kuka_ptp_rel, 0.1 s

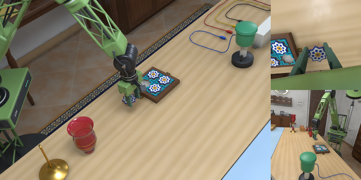R joints 8 36 117 -1 27 27, 746 -94 69, -1 -1 -100, -56 -83 1, 46. Torso joints 547. Base. Camera 896 -1097 1098, -10 72 -69, 99 1 -13

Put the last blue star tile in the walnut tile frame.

PTP_REL {A1 -1.76, A2 0.30, A3 -0.90, A4 0.14, A5 0.50, A6 3.05}
GRIP(37.1)
